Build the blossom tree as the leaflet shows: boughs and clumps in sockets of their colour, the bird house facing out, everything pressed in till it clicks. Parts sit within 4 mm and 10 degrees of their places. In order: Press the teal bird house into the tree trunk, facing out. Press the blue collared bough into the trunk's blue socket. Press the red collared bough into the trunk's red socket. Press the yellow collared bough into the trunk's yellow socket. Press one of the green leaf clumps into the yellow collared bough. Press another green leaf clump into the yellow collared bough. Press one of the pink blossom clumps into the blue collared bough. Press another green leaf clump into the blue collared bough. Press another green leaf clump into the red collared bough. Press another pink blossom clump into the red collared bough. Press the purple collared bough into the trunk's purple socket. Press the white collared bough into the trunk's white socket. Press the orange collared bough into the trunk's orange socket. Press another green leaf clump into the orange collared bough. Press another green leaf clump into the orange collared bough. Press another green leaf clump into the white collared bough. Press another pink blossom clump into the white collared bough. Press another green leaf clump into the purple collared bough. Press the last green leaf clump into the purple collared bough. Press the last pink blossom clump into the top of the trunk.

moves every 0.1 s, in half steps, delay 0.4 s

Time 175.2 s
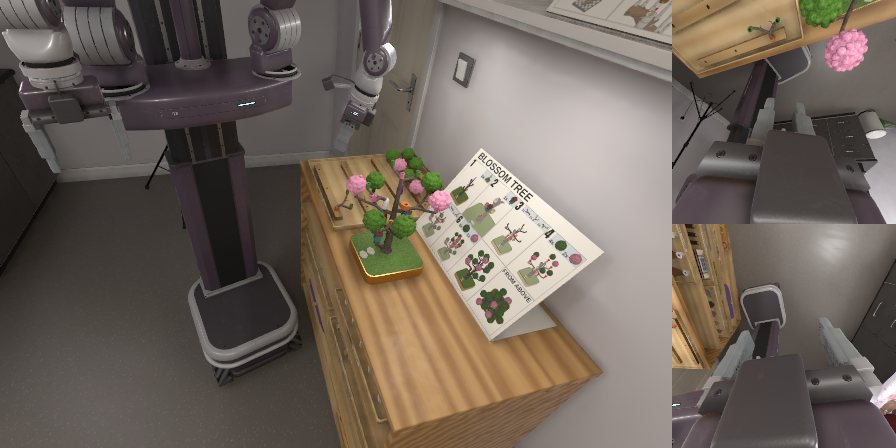C540 R400582378500600500414500449094e387473425 L507614458468595507483501401028e508492466

L504586522498468487500
L504586527498472487500
L507584532499480489500
L509574533498488492500
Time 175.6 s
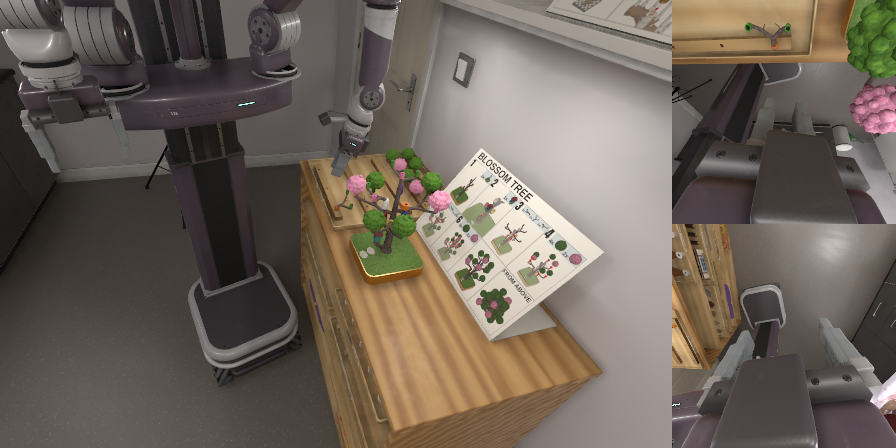C540 R400582378500600500414500449094e387473425 L506634461470596500509503400028e518509464

L509556527499494494500
L505538520
L503518510
hold
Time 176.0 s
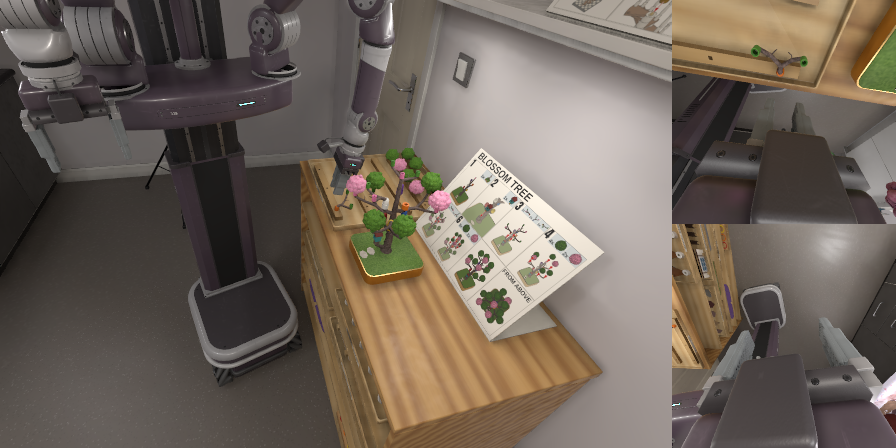C540 R400582379500600500414500449094e387473425 L507651467476597495524501403028e519523469

L498498501499500498500
hold
hold
hold
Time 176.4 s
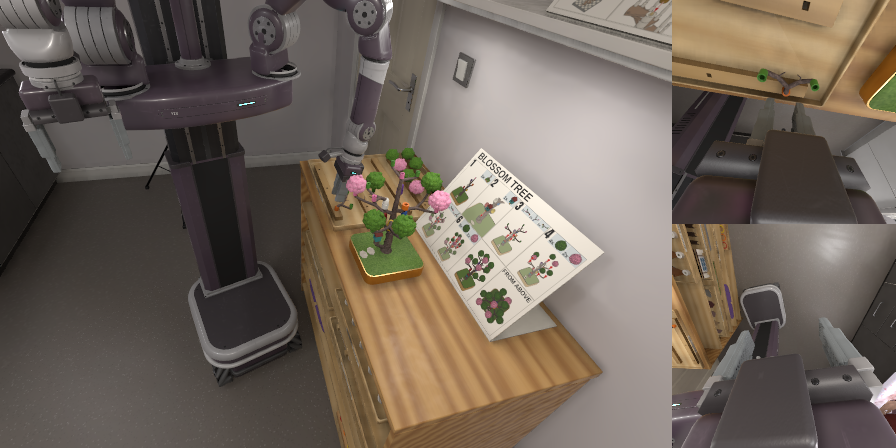C540 R400582379500600500414500449094e387473425 L508658470478597495526501403028e519532474

hold
hold
hold
hold
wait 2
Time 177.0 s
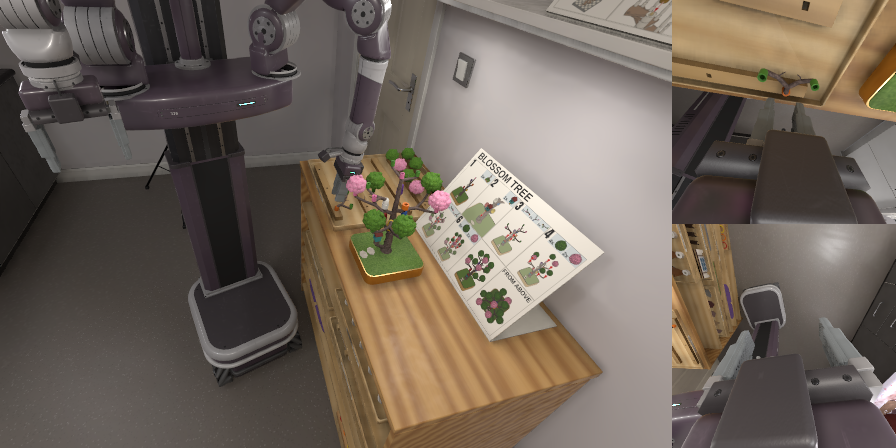C540 R400582379500600500414500449094e387473425 L508658470479598494526500403028e519532474

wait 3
L496514497
L496530495
L498536496
L500536500
L499528503
L500516500
L500506500
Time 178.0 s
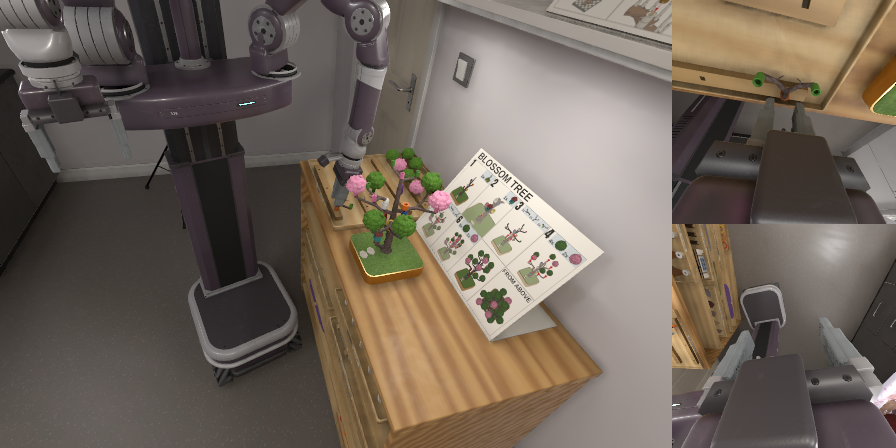C540 R400582379500600500414500449094e387473425 L508664469478597494526500403028e519538473

hold
hold
L498498501500500500472
hold
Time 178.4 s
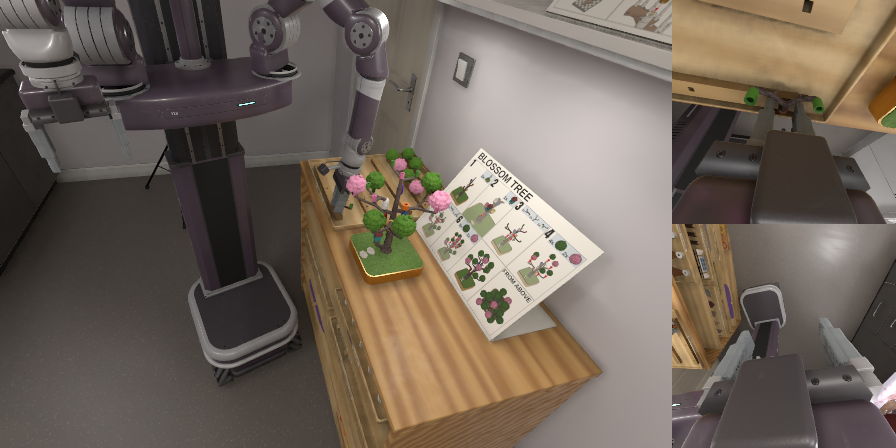C540 R400582379500600500414500449094e387473425 L508669469478597494526500403028e519542473

hold
hold
L498498501502500499500
L498492501502500495500
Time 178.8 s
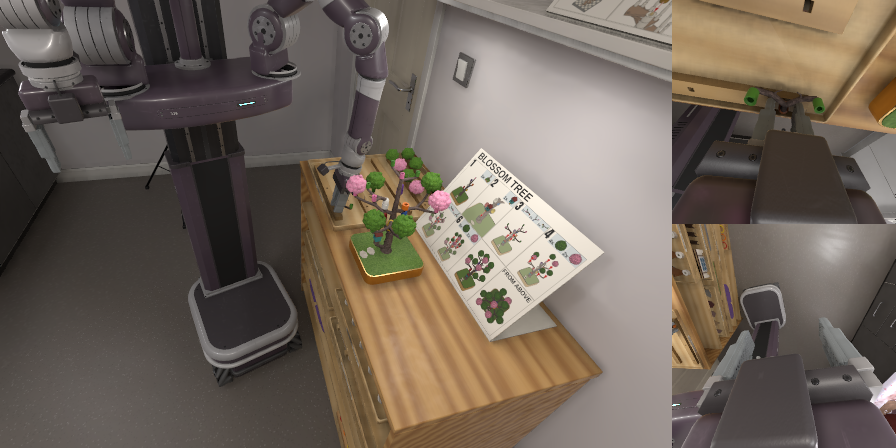C540 R400582379500600500414500449094e387473425 L508668469479598494526500403013e519542473

L498484501503500492500
L498474501501500493500
L498468501
L498476501
L498488501
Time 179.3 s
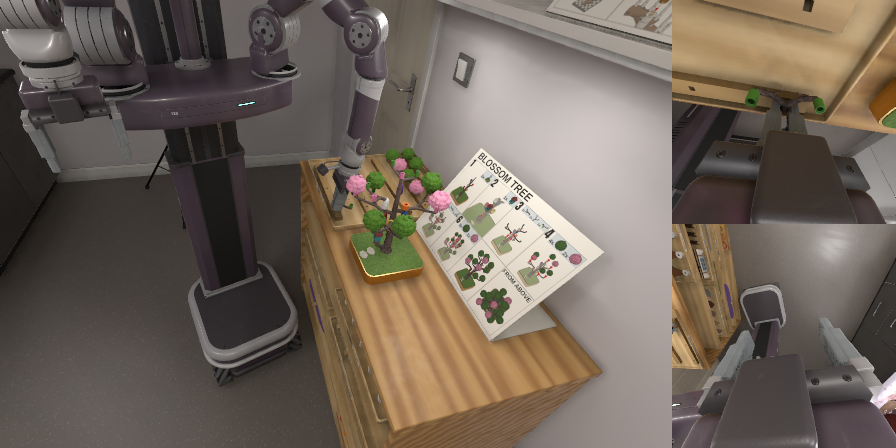C540 R400582378500600500414500449094e387473425 L508668469480598495526501403013e518542473

L500494500
hold
hold
L497472499500504500500
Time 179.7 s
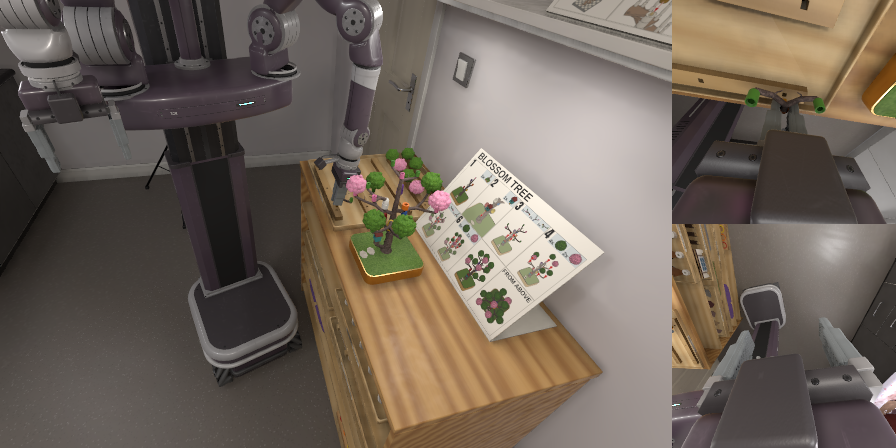C540 R400582379500600500414500449094e387473425 L508662469483599496526500403013e515535473

L496444497500508500500
L496420491500512500500
L497406484500516500500
L495402476500518500500
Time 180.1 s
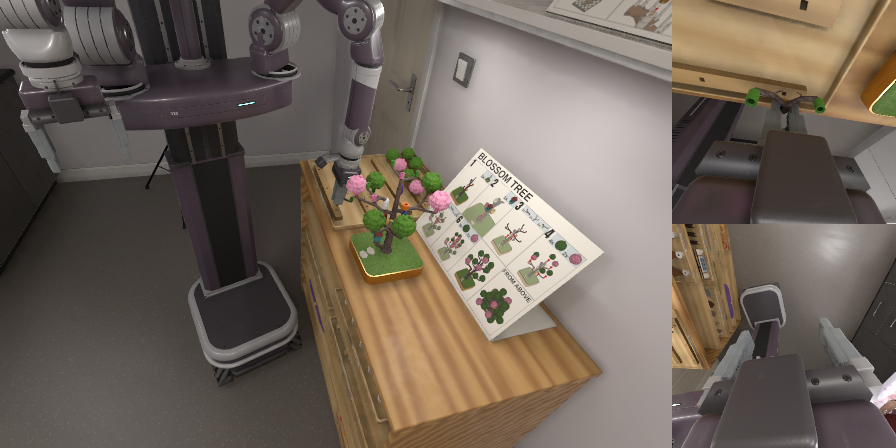C540 R400582378500600500414500449094e387473425 L508661469483598496526500403013e515533473

L496404469500520500500
L499406461500524500500
L498410454498526501500
L499414447498526501500
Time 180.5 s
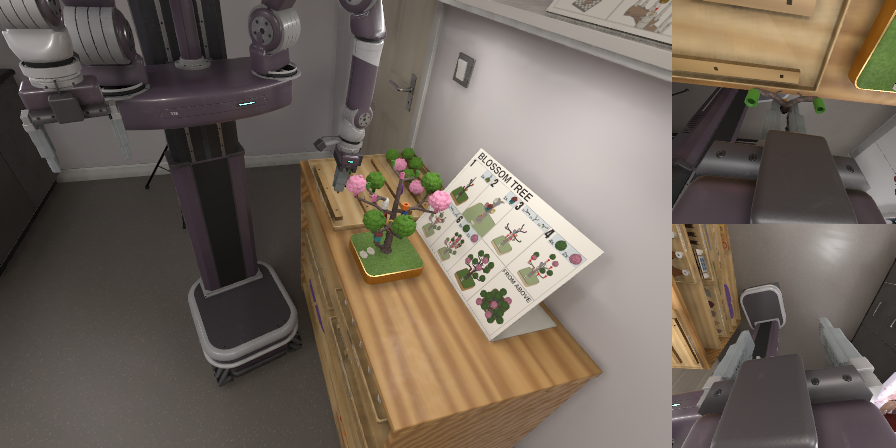C540 R400582379500600500414500449094e387473425 L508645467484599497517500402013e513519471

L502418439500528500500
L508426434500528500500
L515432426500530500500
L522444421501530502500
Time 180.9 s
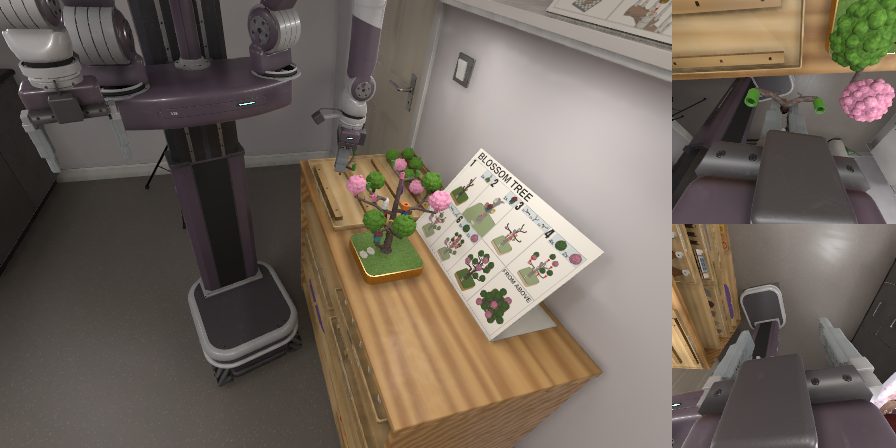C540 R400582378500600500414500449094e387473425 L508622457485599499497499400013e508493462

L531456416501530502500
L542472413501532502500
L552486415500532500500
L563504423500530500500
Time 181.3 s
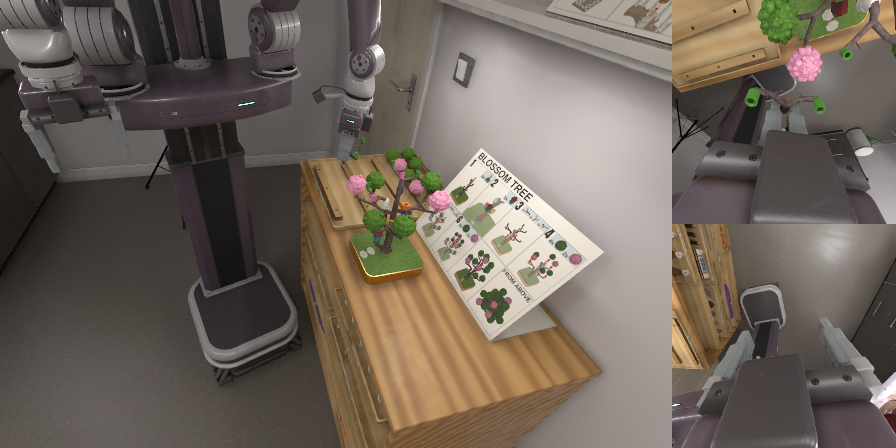C540 R400582378500600500414500449094e387473425 L511606441486599503476499403013e498485458

L568518434500530500500
L578532449500532500500
L584542466500532500500
L581546492499528498500
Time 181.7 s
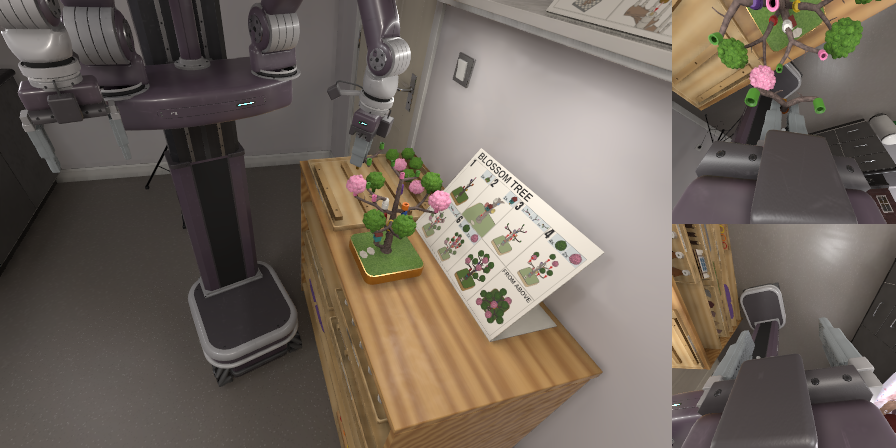C540 R400582378500600500414500449094e387473425 L521602422486599508453500412013e501492449

L573542513499524498500
L554530525499520498500
L532516525499512498500
L515506517499506498500
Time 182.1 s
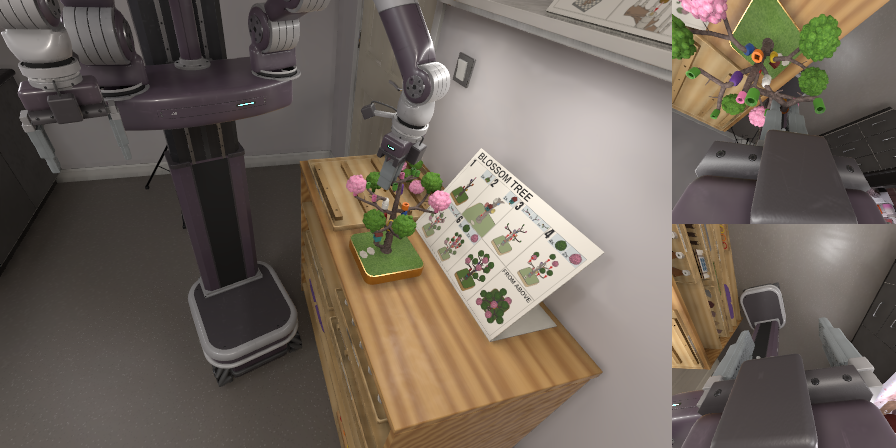C540 R400582378500600500414500449094e387473425 L538610412486598513434500425013e512508443

hold
hold
hold
hold
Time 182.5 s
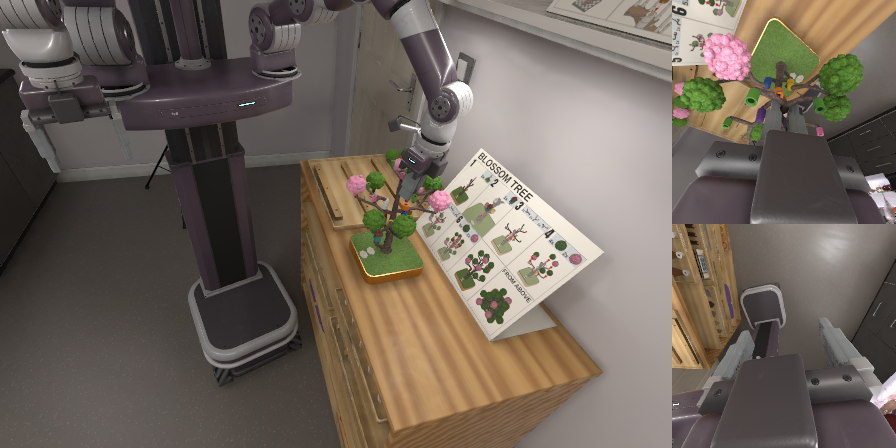C540 R400582379500600500414500449094e387473425 L548616416488598514425500434013e517513444

hold
hold
hold
hold
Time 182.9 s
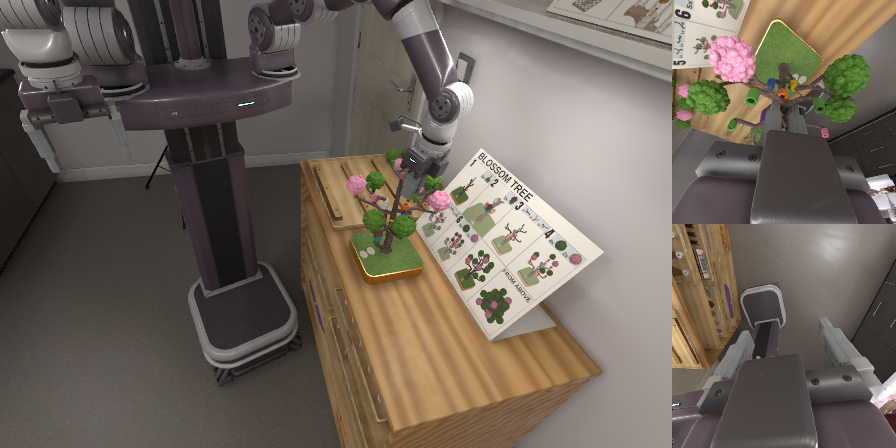C540 R400582378500600500414500449094e387473425 L549616416488598514425500434013e517513444

L496506506
L494514512
L495518509
L498518505
L499518503
L498516501
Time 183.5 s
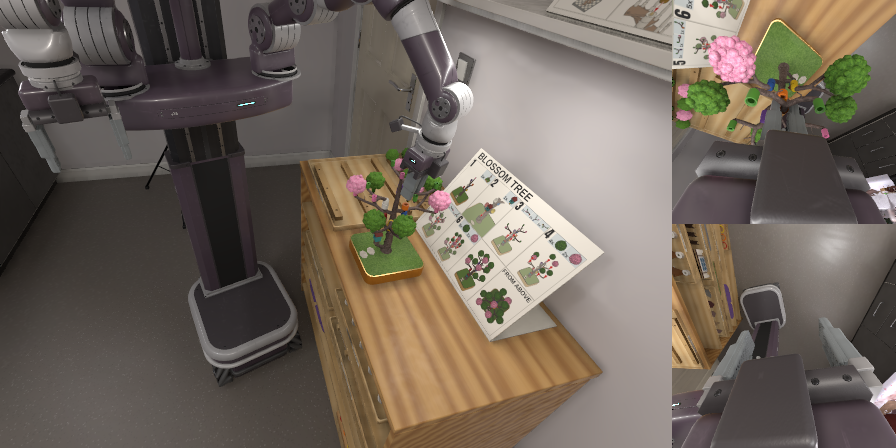C540 R400582378500600500414500449094e387473425 L548617417488598514425500434013e517514444

L498508501
hold
hold
L498506501500500500510
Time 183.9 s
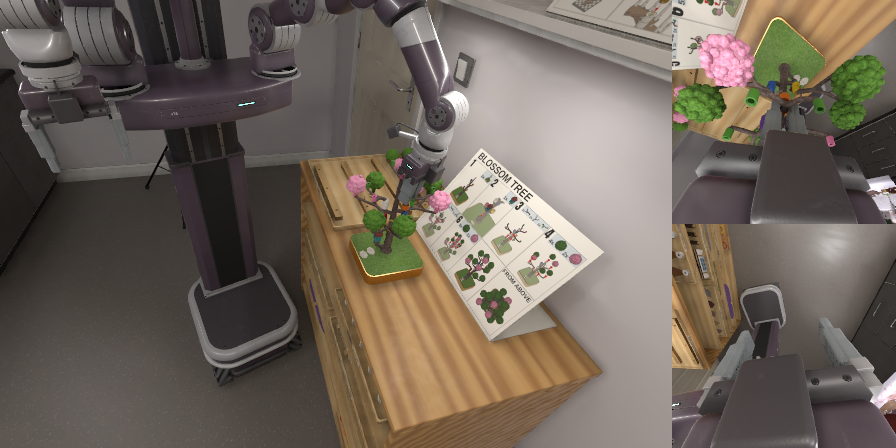C540 R400582378500600500414500449094e387473425 L548621418488598514425500434013e518516444

L498506501500500500507
L499500503
L499486503
L496478502500498500500
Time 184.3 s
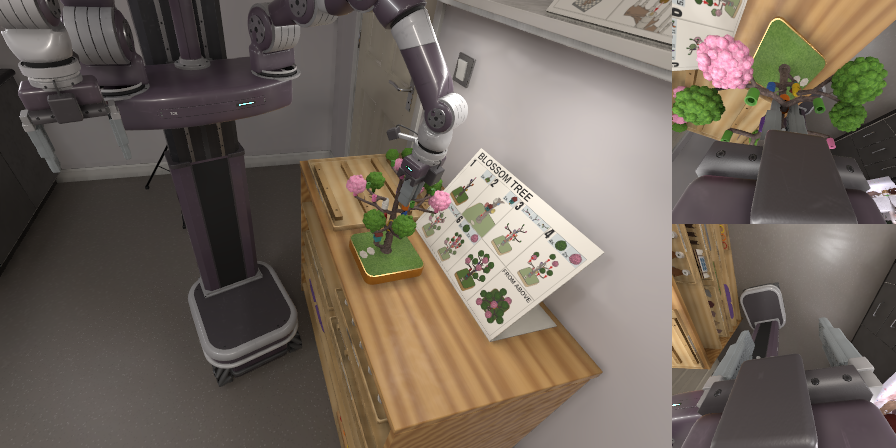C540 R400582379500600500414500449094e387473425 L548621418488598514425500434018e518517443

L496482502
L498490501500498500500
hold
hold
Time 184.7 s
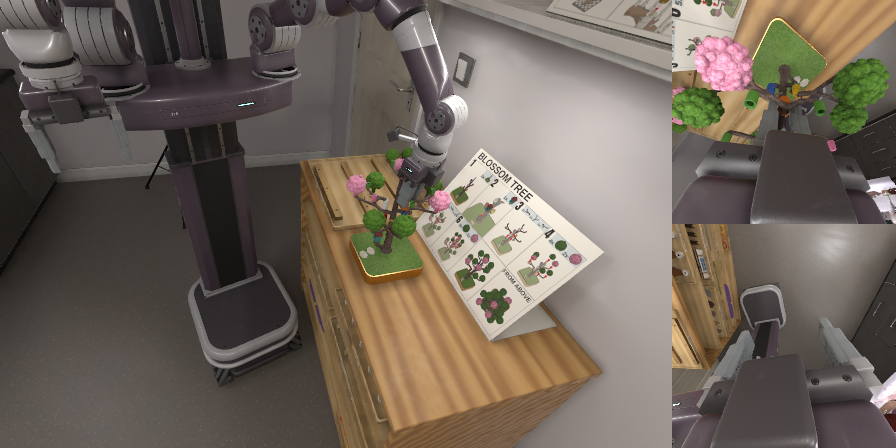C540 R400582378500600500414500449094e387473425 L548621418488598514425500434020e518515444

L499498503500500500481
hold
hold
L498498501
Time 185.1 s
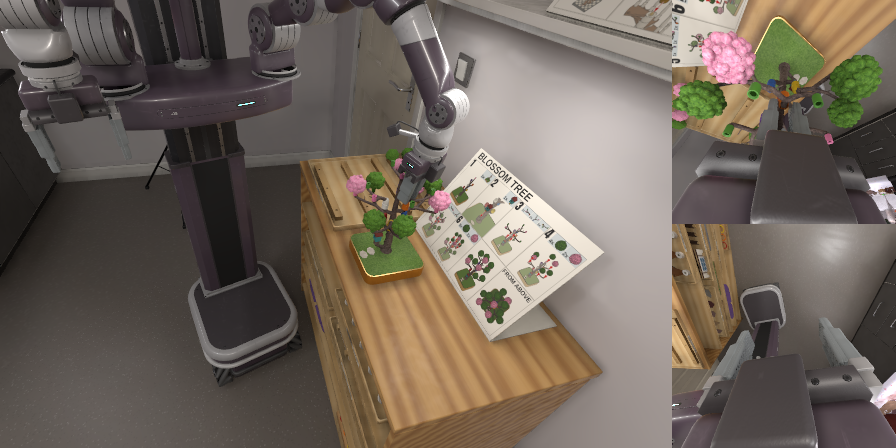C540 R400582378500600500414500449094e387473425 L548619417488598514426500433020e517515444

hold
L498506501
L498512501
L496518502
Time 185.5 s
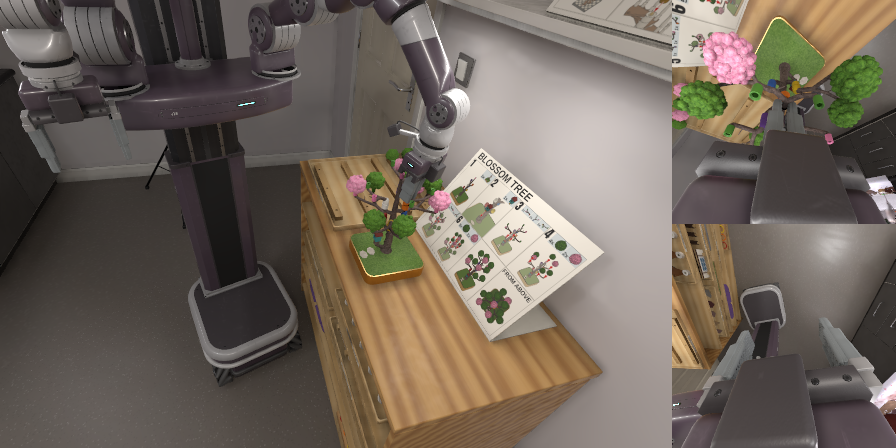C540 R400582378500600500414500449094e387473425 L548619418488598514426500433008e517515444

L498524501
hold
hold
hold
L496508502
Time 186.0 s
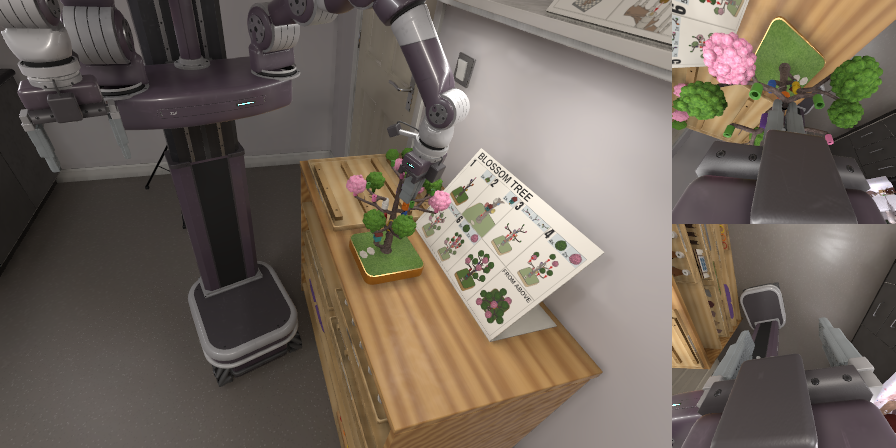C540 R400582379500600500414500449094e388473425 L548619418488598513426500433008e518516444

L496496502
L496494502
hold
hold
hold
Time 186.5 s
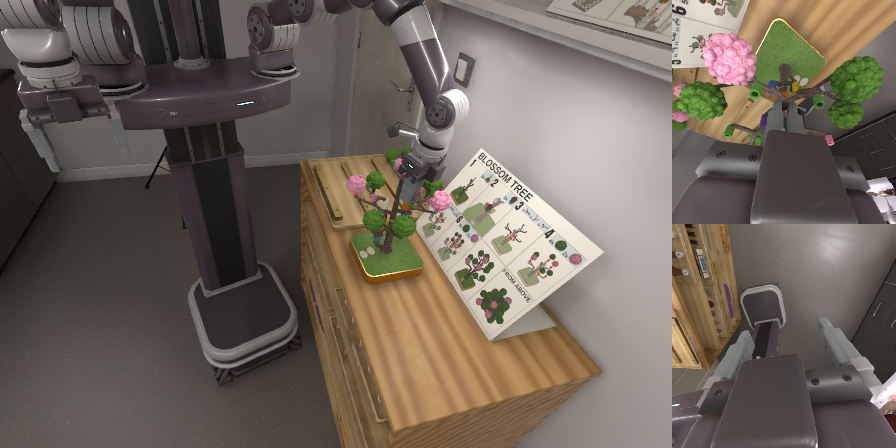C540 R400582379500600500414500449094e387473425 L548620418488598513426500433008e518515444

L498494501500500500514
hold
L496494502
hold
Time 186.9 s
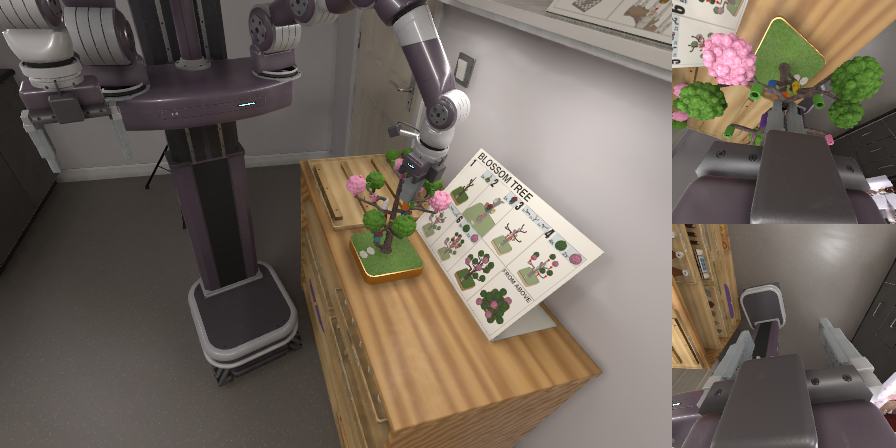C540 R400582378500600500414500449094e387473425 L548620418487598514426500433008e517515444

L498496501
L502480499
L507460501499500498500
L520440519497496495500
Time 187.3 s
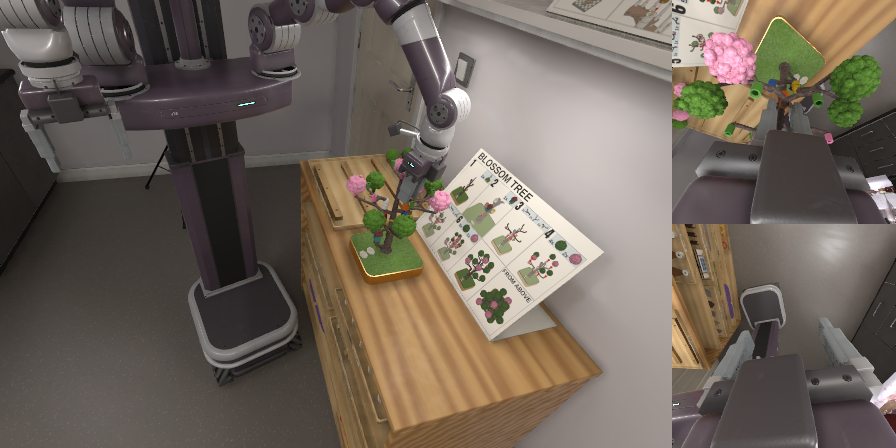C540 R400582379500600500414500449094e387473425 L548619418487598514426500433022e517515444

L533428542494490492500
L546442567493486490500
L552468584491484486504
L552490593490484485500
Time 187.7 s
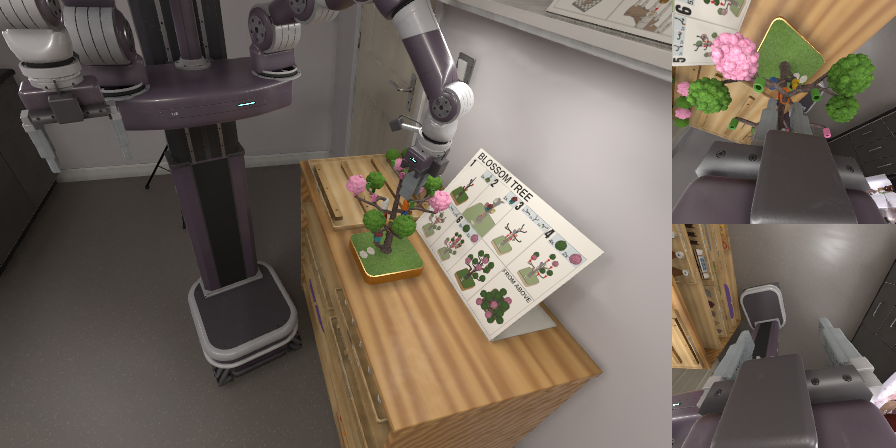C540 R400582378500600500414500449094e387473425 L550613418489598513426500433022e516509447

L550508594491484482510
L545526594491482482500
L540538592491482482511
L534550588492484484500
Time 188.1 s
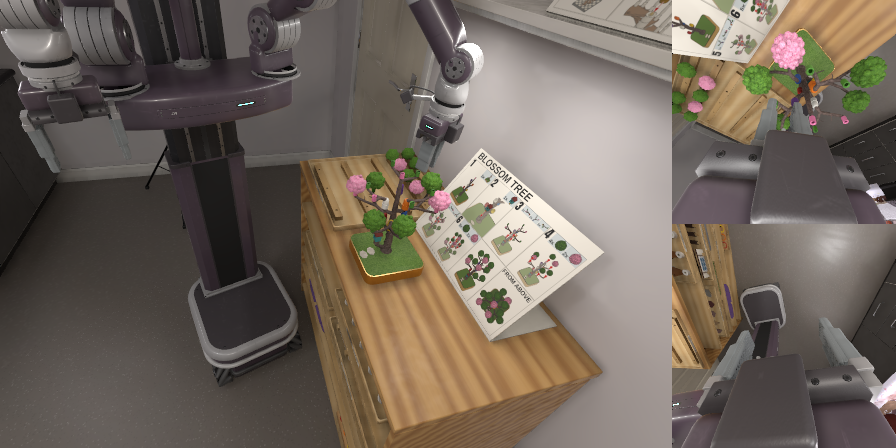C540 R400582379500600500414500449094e387473425 L561603433496600505434502425026e518499460

L530560585491484486510
L527568578492486488500
L525574575495488489507
L521576572497490493500
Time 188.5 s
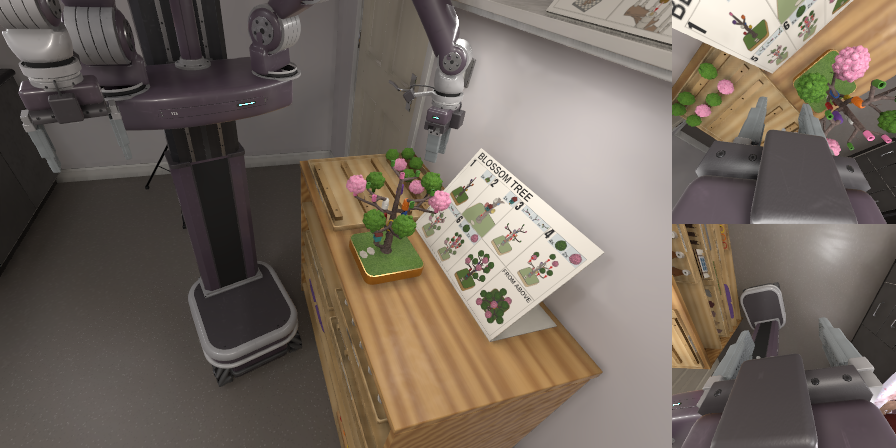C540 R400582379500600500414500449094e387473425 L571610453509600498445503417047e524500472

L521580572496490495500
L527578574496492497500
L530574576499494498500
L535564576499492498500
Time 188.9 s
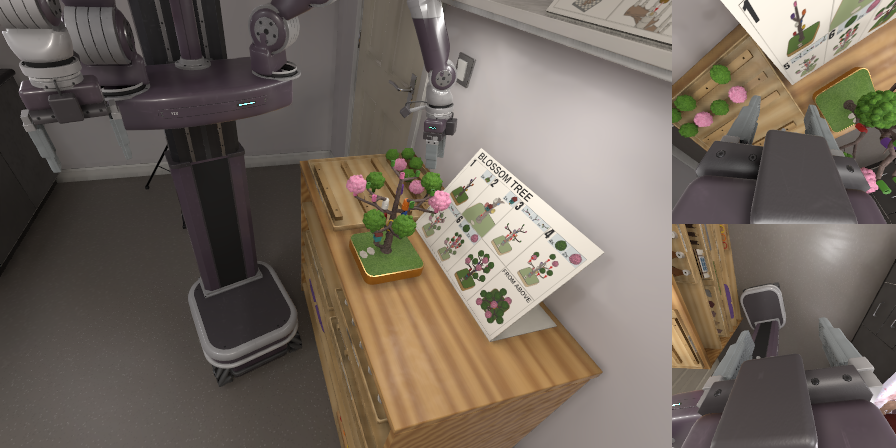C540 R400582379500600500414500449094e387473425 L577625470516599493453502412064e532511482

L538558579499492498500
L542550577501494497500
L539544572501494497500
L530534557500494496500
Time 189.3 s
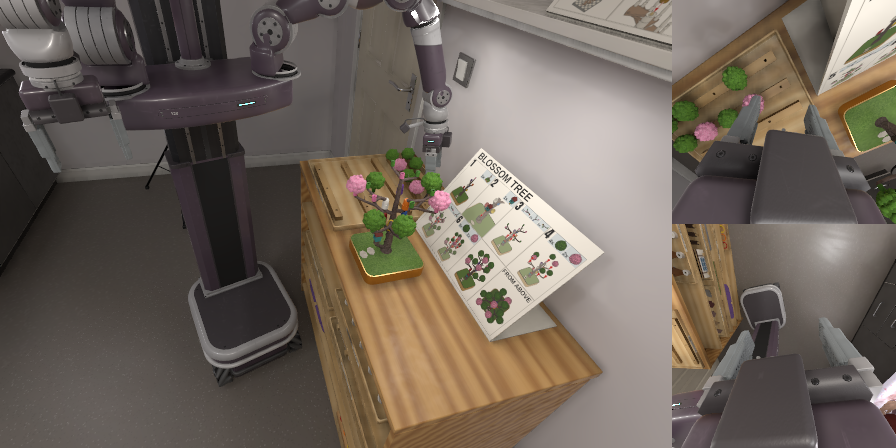C540 R400582379500600500414500449094e387473425 L583640484517598492458500409064e538523490

L518524538500496496500
L508512516
L502504504
hold
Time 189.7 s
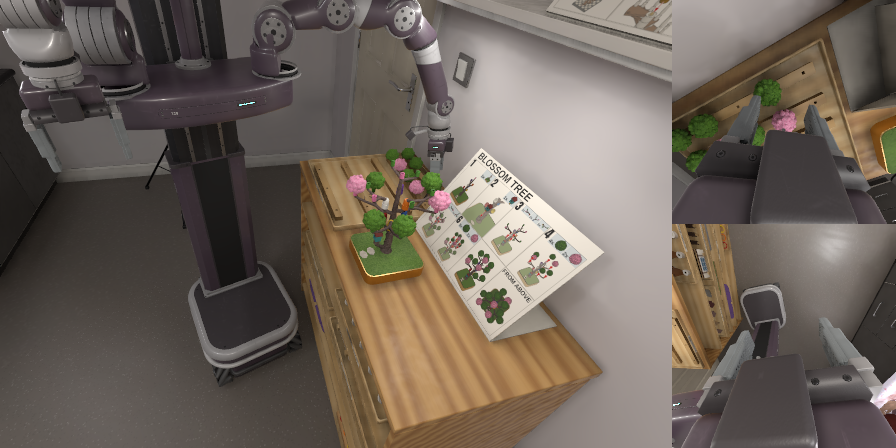C540 R400582379500600500414500449094e387473425 L593652500517598492463499407064e541539501

hold
L496510497
L496524497
L498534496501500497500
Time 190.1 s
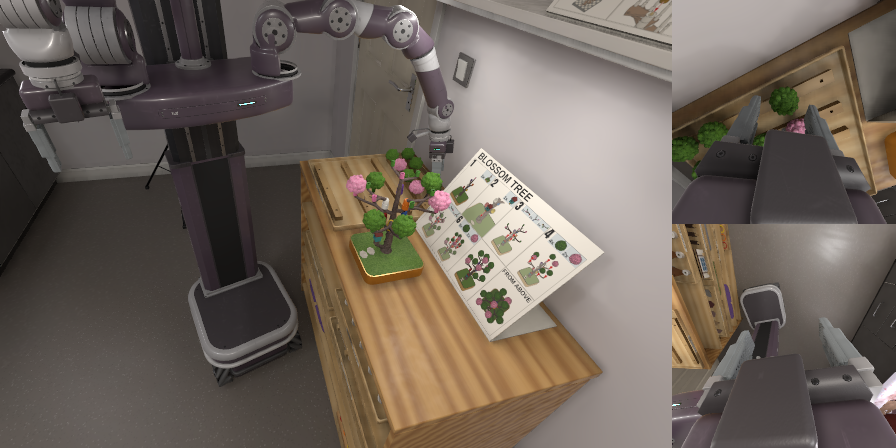C540 R400582379500600500414500449094e387473425 L595656505519598492464500407064e542544504

L496540497
L497534499
L498526501
L498518501
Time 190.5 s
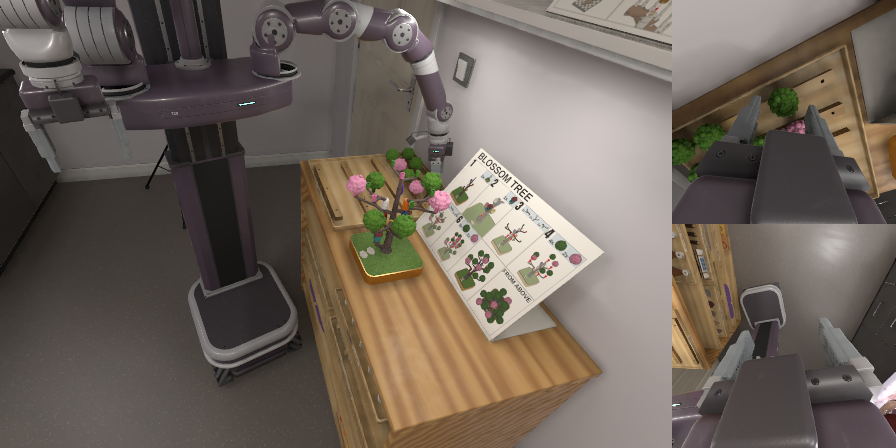C540 R400582379500600500414500449094e387473425 L595660505519598493464500407064e542549504

L498512501
hold
hold
hold
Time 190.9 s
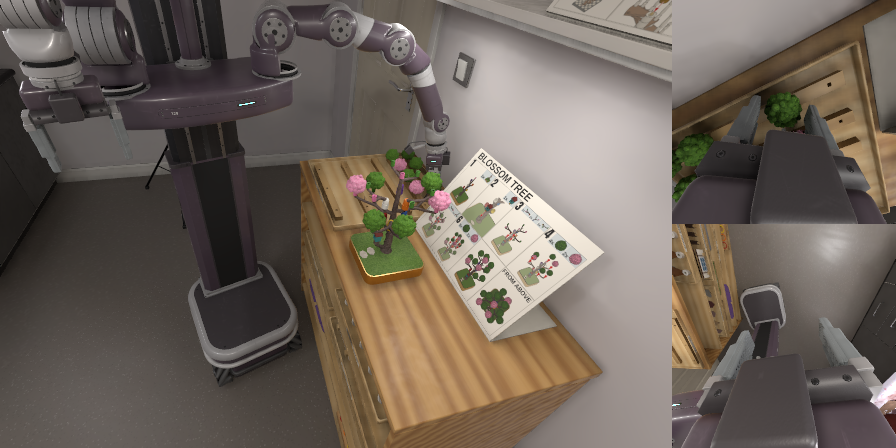C540 R400582379500600500414500449094e387473425 L595668505520598493464500407064e541556503

L498498501500498500460
L498498501500498500460
L497498499500500500460
L497498499500500500490
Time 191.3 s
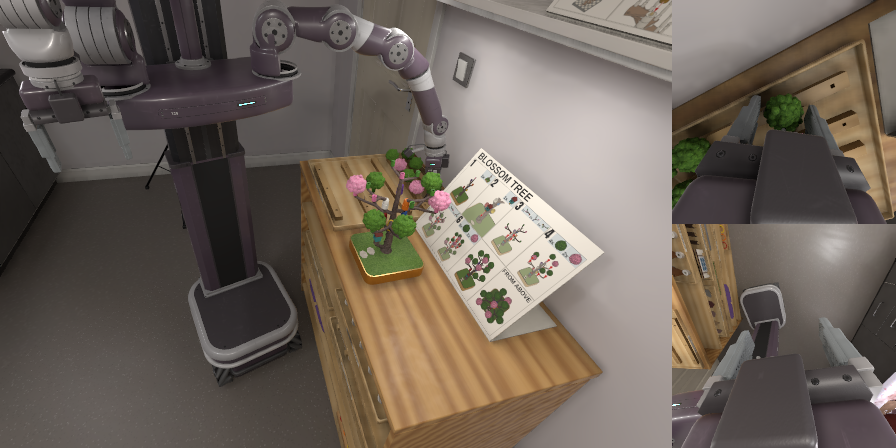C540 R400582379500600500414500449094e387473425 L595669505520598493464500407064e541557503

L498498501500500500490
L498498501500500500490
hold
hold
hold
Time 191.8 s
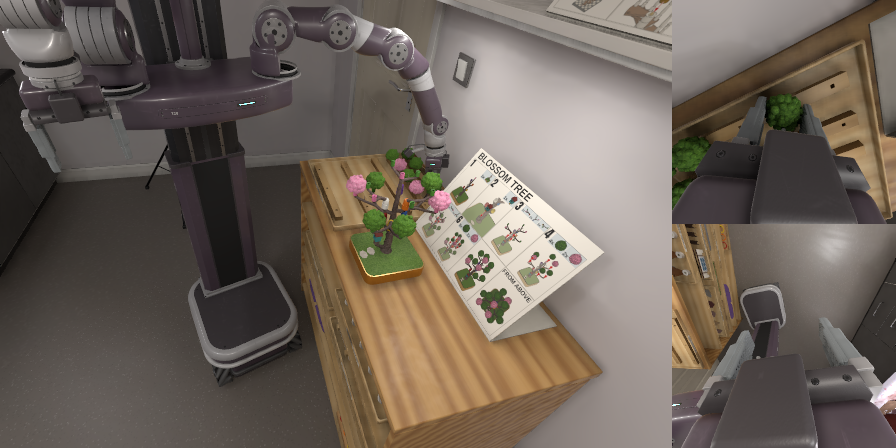C540 R400582379500600500414500449094e387473425 L595669505520598493465500406049e541557503

hold
L498476501
L496452495500502500500
L483438470500510500500
L468432442500520500500
L461432428500526500500
L459436424500530500500
